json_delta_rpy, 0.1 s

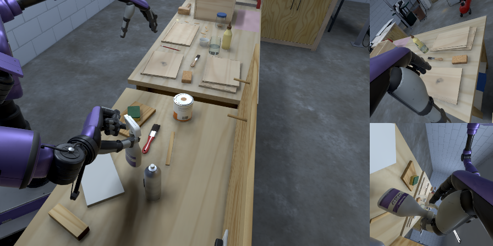R 443 -698 238, 90 9 -43, -10 100 0, 32, tips 28 45 217, 27 127 219, 11 79 110, -17 75 98, -39 74 89. L 803 -10 309, 0 0 -100, -100 0 0, 168, tips 26 19 216, 37 -182 218, 7 -183 219, -22 -184 213, -49 -181 180. Camera 211 -1388 956, 43 60 -68, 85 -53 7

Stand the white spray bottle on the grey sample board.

{"right": {"position": {"x": -18.9, "y": 4.2, "z": -0.1}, "rotation": {"roll": 0.2, "pitch": -0.1, "yaw": 4.0}, "grip": 0.10}}
